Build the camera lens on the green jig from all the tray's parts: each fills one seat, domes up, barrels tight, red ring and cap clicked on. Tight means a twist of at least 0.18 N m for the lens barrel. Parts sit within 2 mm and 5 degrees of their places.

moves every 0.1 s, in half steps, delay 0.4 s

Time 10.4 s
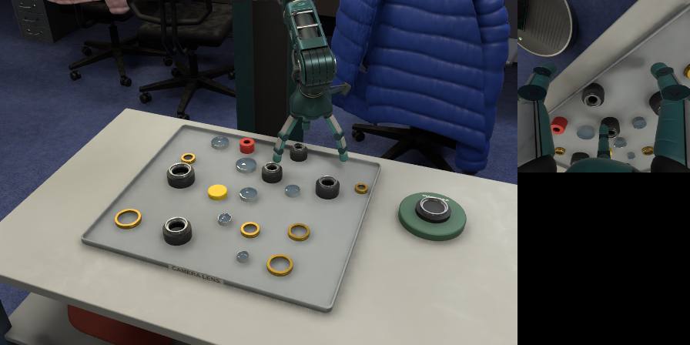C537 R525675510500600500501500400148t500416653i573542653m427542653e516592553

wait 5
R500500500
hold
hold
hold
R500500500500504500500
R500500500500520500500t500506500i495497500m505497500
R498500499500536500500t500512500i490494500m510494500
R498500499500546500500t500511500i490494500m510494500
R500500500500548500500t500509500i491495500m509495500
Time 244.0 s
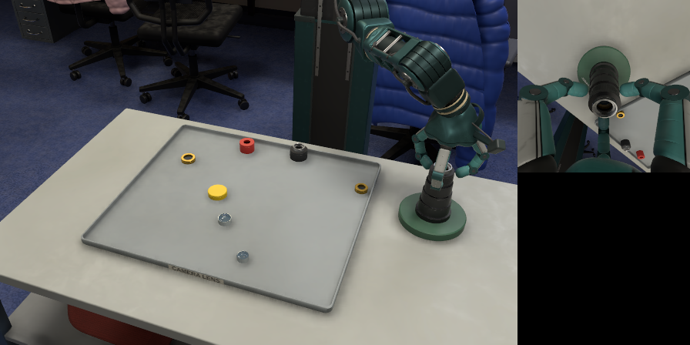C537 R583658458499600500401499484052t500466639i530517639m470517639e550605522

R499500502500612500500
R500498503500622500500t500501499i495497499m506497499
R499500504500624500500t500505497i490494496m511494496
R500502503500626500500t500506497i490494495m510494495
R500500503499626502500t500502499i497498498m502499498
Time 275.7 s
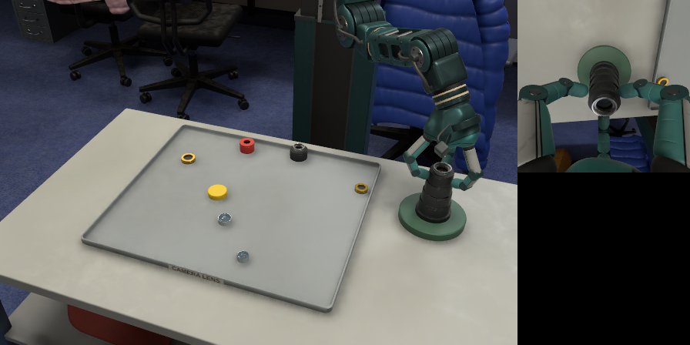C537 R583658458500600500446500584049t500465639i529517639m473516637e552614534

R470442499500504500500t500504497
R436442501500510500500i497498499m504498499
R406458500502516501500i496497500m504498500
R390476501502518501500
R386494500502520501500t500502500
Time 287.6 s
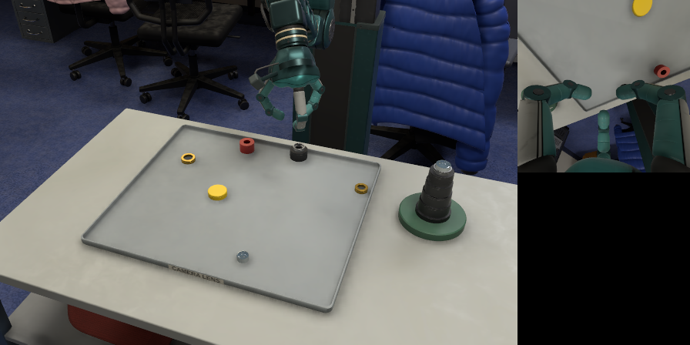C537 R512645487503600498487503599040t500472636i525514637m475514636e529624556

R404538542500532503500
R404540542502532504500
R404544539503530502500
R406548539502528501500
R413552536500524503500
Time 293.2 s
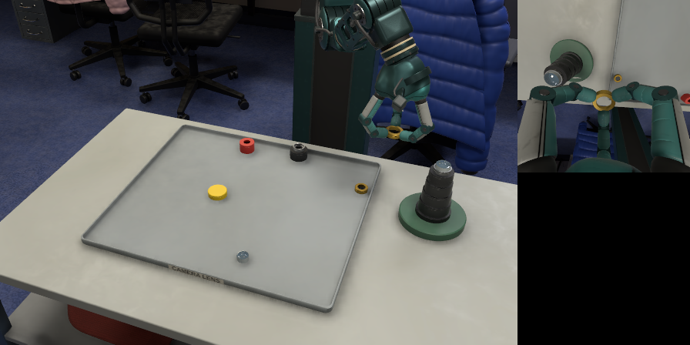C537 R563641466499600500428499570027t500479635i519511635m480511635e542616535

R512528494i480487484m520487484
R501518498i480487484m520487484
R497510500i480487484m520487484
R497506500i480487484m520487484
Ri481487484m520487484
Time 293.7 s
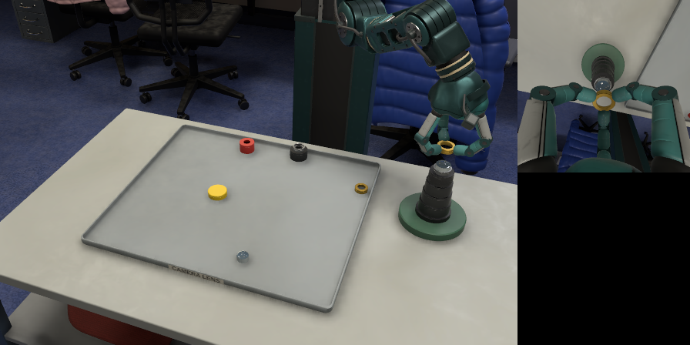C537 R583644458500600501418499557027t500479635i519511635m480511635e551609528

Ri481487484m520486484
Ri481487484m519486484
Ri481487484m519486484
Ri481486484m519486484
R500510500i481486484m519486484
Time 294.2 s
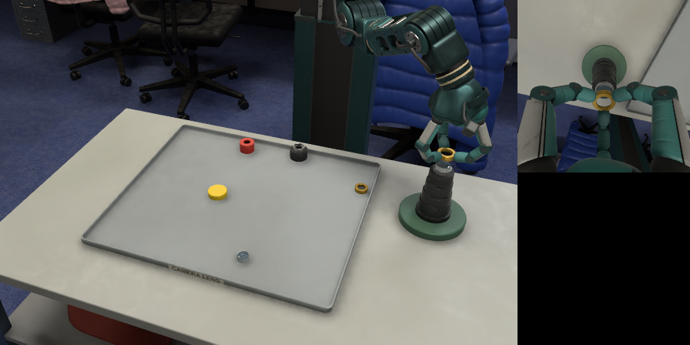C537 R583647458500600500417500556027t500479635i519511635m480511635e551610528

R500520500i481486484m519486484
R500522500i481486484m519486484
R498518499i481486484m519486484
R498516499i481486484m519486484
R499514502t500511493i485489488m515489488
Rt500504498i494496497m506496497
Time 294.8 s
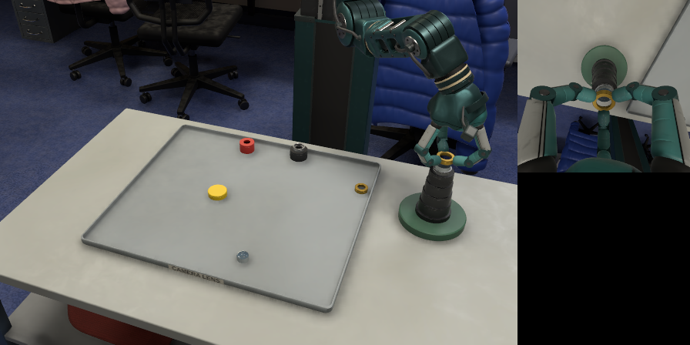C537 R583650458500600500418500557027t500479635i519511635m480511635e551610529

R500502500t500499500i500500501m500500501
Rt500498500i501501500m499501500
Rt500498500i502501500m498501500
Rt500498500i502501500m498501500
Rt500497500i503502500m497502500
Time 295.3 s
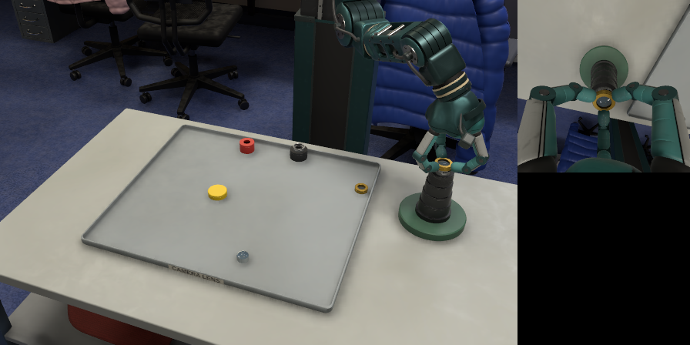C537 R583653458500600500418500557027t500479635i519511635m480511635e550611530

hold
Rt500497500m499501500
Rt500498501
hold
Rt500499501i501500501m500500501
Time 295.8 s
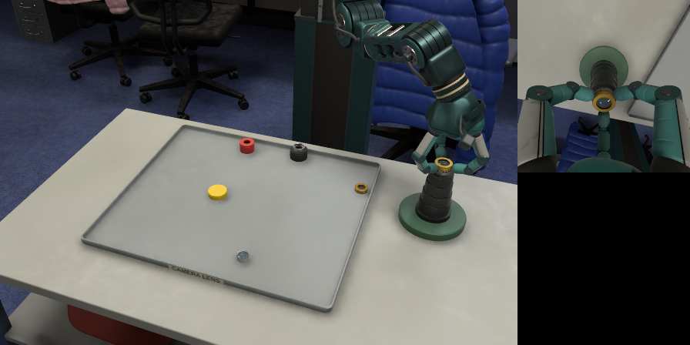C537 R583653458500600500418500557034t500475635i522513636m477513636e550611530

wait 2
R488474506t500496500i504502500m496502500
R472452513500502500500
R443454531500504500500
R417474547502508501500
R405496560502510501500
R406510566503510500500
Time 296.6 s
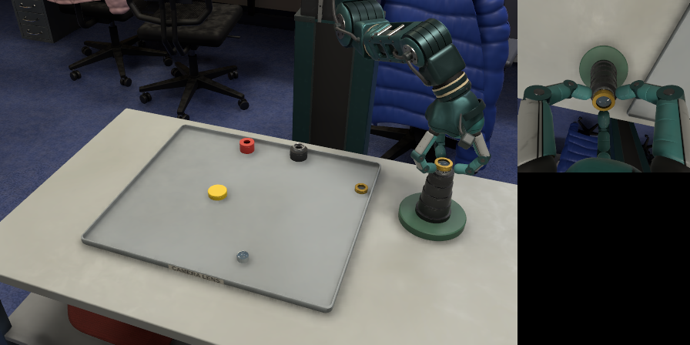C537 R582651458500600500417500556040t500471636i525514637m476514637e550611530

R407522570503510500500
R411528572502512501500
R417532574502514501500
R420534577502514501500
R423536577502516501500
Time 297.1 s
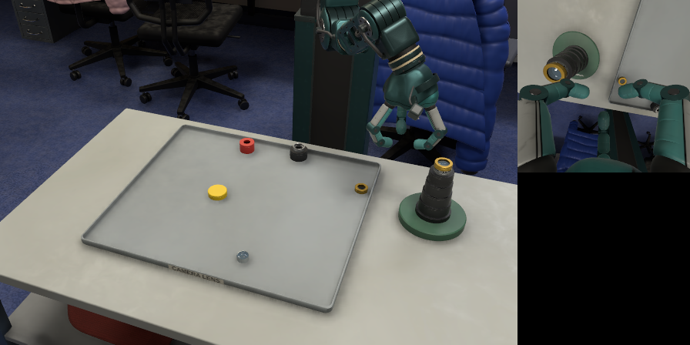C537 R562646470500600499422501562047t500468636i528516637m472516637e541618540

R424540578502518501500
R428544579502518501500
R431548578502520501500
R437554575500522503500
R443558570500522503500
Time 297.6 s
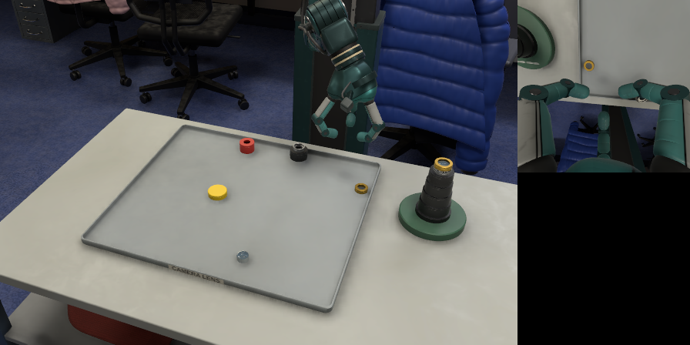C537 R540654489501600500430501571047t500468636i528516637m472516637e535625561

R458554551502516501500
R476546527500510500500
R490534510
R498522503
R500510500
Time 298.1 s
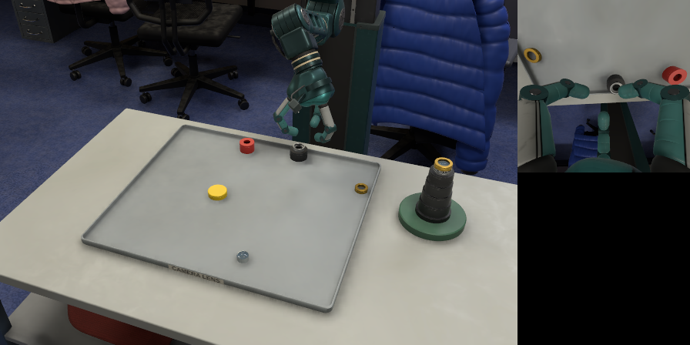C537 R524665507500600500442500582047t500468636i528516637m472516637e538627582

R501506498
hold
R500500500
hold
hold
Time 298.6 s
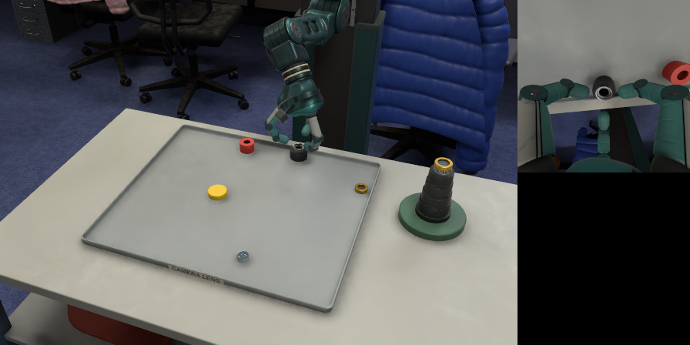C537 R520675513501600500448500585047t500468636i528516637m472516637e541626586

R500514500
R500526500t500502500i498499500m502499500
R500530500t500504500i496497500m504497500
R500524500
R500516500t500505500i496497500m504497500
Rt500505500i496497500m504497500
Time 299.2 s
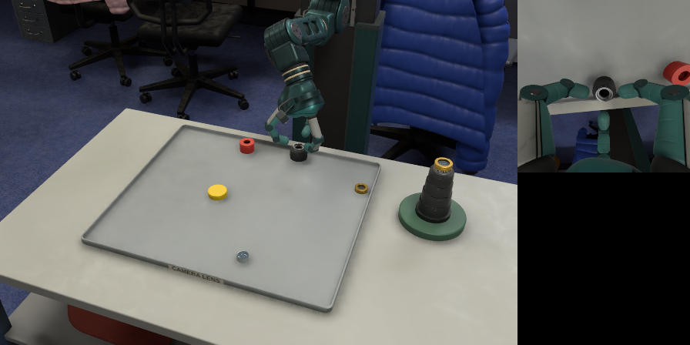C537 R520676513500600500448500585047t500468636i528516637m472516637e541626586

Ri501500500m501500500
R502500501502502501500t500501499i496498498m504498498
Rt500503497i492495495m508496495
R500502500500500500500t500506495i488493493m511494493
Rt500506496
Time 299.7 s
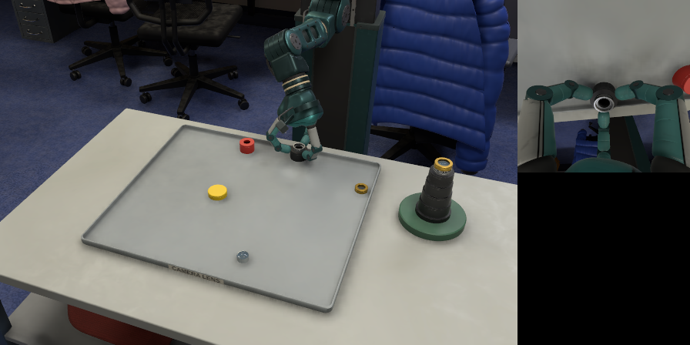C537 R520681513500600500448500585036t500474637i523513637m477513637e541626586

Ri491495495m509495495
R501496498
R506474492500496500500
R516450480500492500500
R531434461500482500500
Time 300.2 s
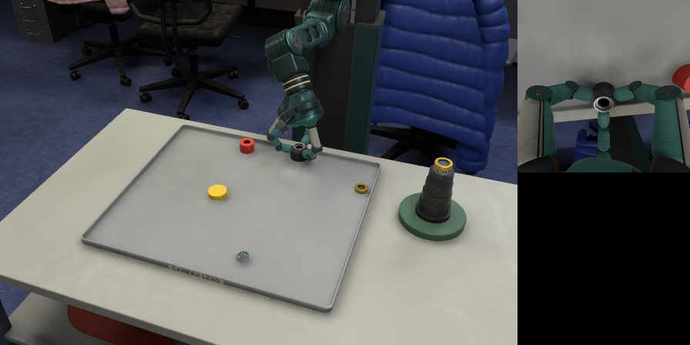C537 R520681513500600500448500586034t500475635i522513635m478513635e541626586

R544432443500476500500
R554434433500470500500
R561440428501468498500
R565444426501466498500
R565450429501466498500
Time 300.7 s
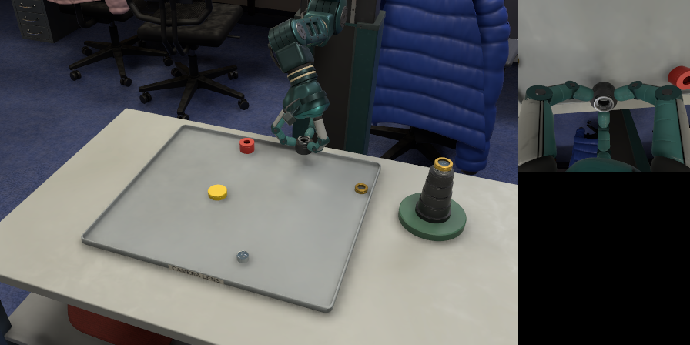C537 R523672509500600500443500582034t500475635i522513636m478513635e539627583

R569452432498464499500
R571454431498460499500
R574454431500456497500
R576456432501454498500
R577458433500450500500
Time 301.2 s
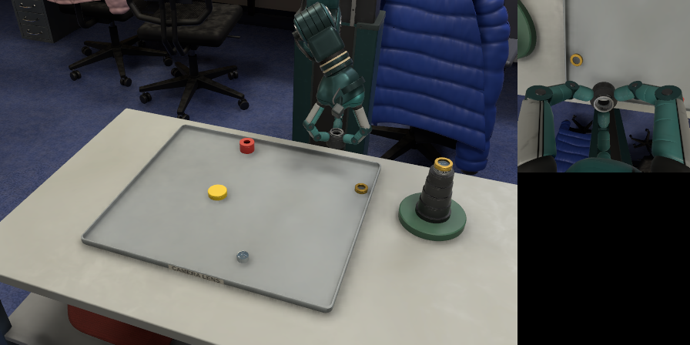C537 R539657491499600501422499562034t500475635i522513636m478513635e534625561

R580460436498446499500
R581464442500440497500
R580468446501438498500
R577476453500436500500
R571488461498438499500
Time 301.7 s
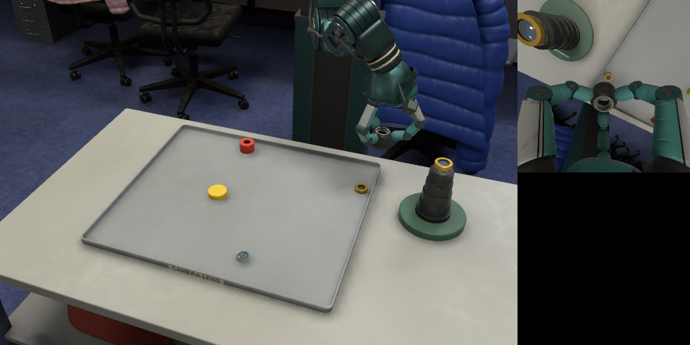C537 R559646473499600501404499527034t500475635i522513636m478513635e539617537

R551506474500454497500
R529518485500472497500
R512520494498486499500
R503514500
R499508502
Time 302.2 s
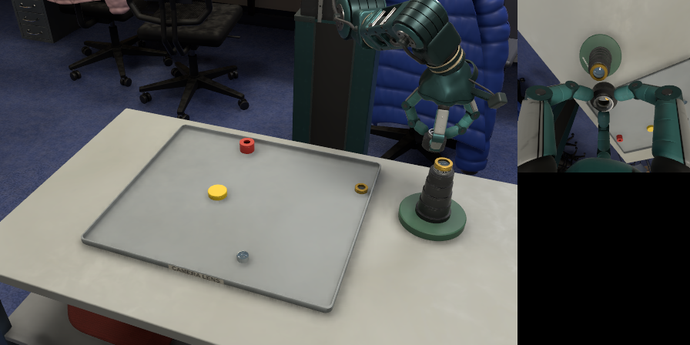C537 R579639460499600500404499471034t500475635i522513636m478513635e549600517

R497506500
hold
hold
R500500500
hold
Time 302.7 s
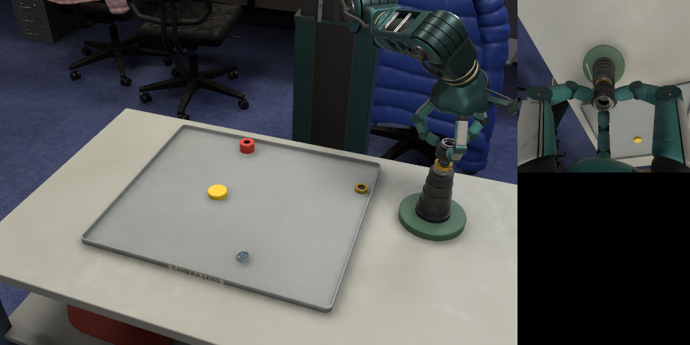C537 R583643458500600500409500459034t500475635i522513636m478513635e552597514

R500502500t500507497i489493494m511493494
R500512503t500509495i486491491m514492491
R500522503t500510495
R499528502m515491491
R499526502
R499522502
